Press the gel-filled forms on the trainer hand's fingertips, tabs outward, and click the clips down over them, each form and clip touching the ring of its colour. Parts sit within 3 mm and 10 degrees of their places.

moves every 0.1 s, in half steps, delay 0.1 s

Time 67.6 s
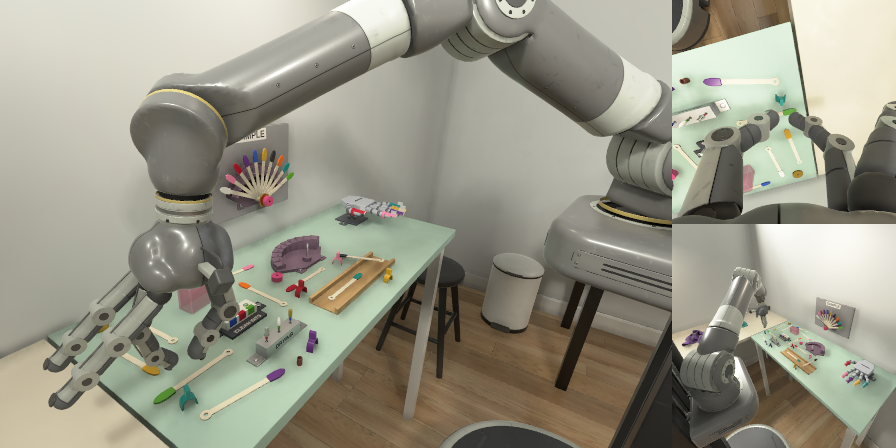C522 R458582343492599493425489435012t500481676i530625657m500517678r470625657e549477382

hold
hold
R501522499
R503544497500502500500
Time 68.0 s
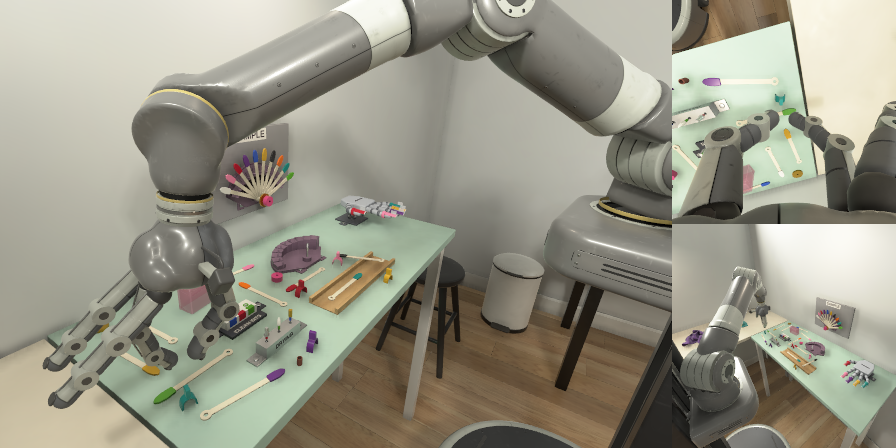C522 R458582343492599493425489435012t500481676i530625657m500517678r470625657e549476383

R503554497
R501550499
R500536500
R500520500
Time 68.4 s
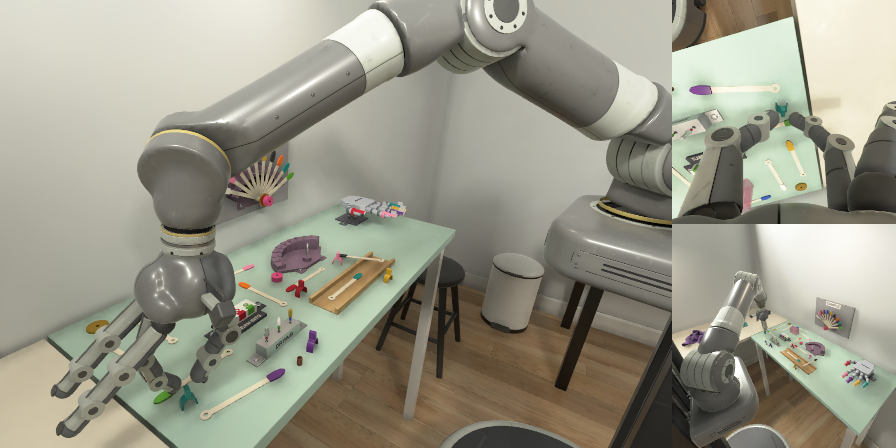C522 R459591343492599493424489436012t500481676i530625657m500517678r470625657e547482382

R500508500
hold
hold
Rt500505500m500496500
Rm500495500
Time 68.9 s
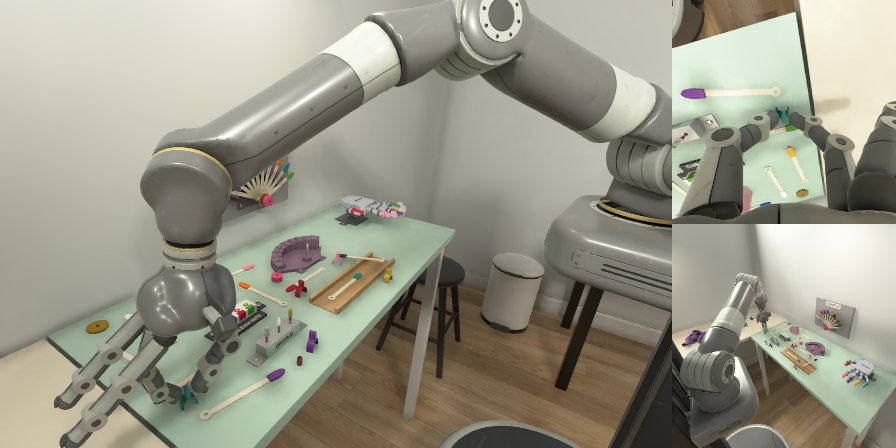C522 R459596343492599493424489436012t500481676i530625657m500517678r470625657e546483382

Rt500505500
Rt500505500m500495500
Rt500501500m500499500
Rt500510495i500498502m500485493r500497503
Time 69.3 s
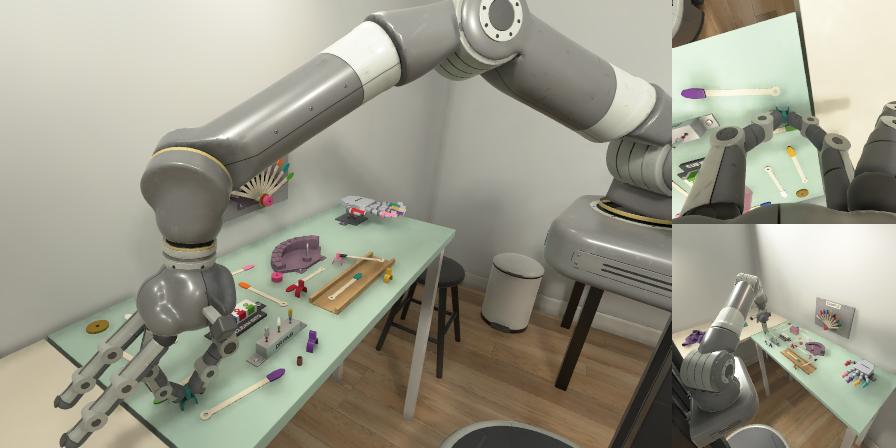C522 R459596343491599493424489436003t500486676i530625657m500513679r470625657e546483382

Rt500518490i500495505m500471484r500493506
Rt500525486i500491508m500462477r500493506
R501498501i500491507m500464478r500492506
R501488501i500492506m500463478r500492506
